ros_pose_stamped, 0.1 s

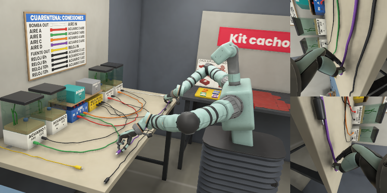R 531 -397 841, 1 -66 -75, 100 2 0, 0, tips 14 32 103, 15 47 105, 5 38 53. L 560 439 843, 7 66 -75, -99 10 0, 0, tips 13 -30 103, 14 -47 104, 6 -38 53. Base. Camera 97 1526 1501, 30 -91 -30, -94 -33 7
right_pose: {position: {x: 0.5314, y: -0.3969, z: 0.8412}, orientation: {x: 0.655, y: 0.667, z: -0.248, w: 0.254}}
right_gripper: {position: 0.0000}
right_thumb: {thumb_x: 0.0136, thumb_y: 0.0318, thumb_z: 0.1035}
right_index: {index_x: 0.0149, index_y: 0.0475, index_z: 0.1046}
right_middle: {middle_x: 0.0054, middle_y: 0.0376, middle_z: 0.0528}
left_pose: {position: {x: 0.5601, y: 0.4392, z: 0.8428}, orientation: {x: -0.626, y: 0.693, z: 0.238, w: 0.266}}
left_gripper: {position: 0.0000}
left_thumb: {thumb_x: 0.0133, thumb_y: -0.0302, thumb_z: 0.1035}
left_index: {index_x: 0.0141, index_y: -0.0466, index_z: 0.1045}
left_middle: {middle_x: 0.0055, middle_y: -0.0378, middle_z: 0.0529}
base: {forward: 0.0000, left: 0.0000, turn_left: 0.000}

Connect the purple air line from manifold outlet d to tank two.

right_pose: {position: {x: 0.5313, y: -0.3932, z: 0.8743}, orientation: {x: 0.652, y: 0.665, z: -0.254, w: 0.260}}
right_thumb: {thumb_x: 0.0135, thumb_y: 0.0353, thumb_z: 0.1025}
right_index: {index_x: 0.0147, index_y: 0.0430, index_z: 0.1036}
right_middle: {middle_x: 0.0054, middle_y: 0.0377, middle_z: 0.0527}
left_pose: {position: {x: 0.5573, y: 0.4360, z: 0.8772}, orientation: {x: -0.633, y: 0.684, z: 0.245, w: 0.268}}
left_thumb: {thumb_x: 0.0133, thumb_y: -0.0331, thumb_z: 0.1023}
left_index: {index_x: 0.0142, index_y: -0.0432, index_z: 0.1032}
left_middle: {middle_x: 0.0055, middle_y: -0.0374, middle_z: 0.0530}
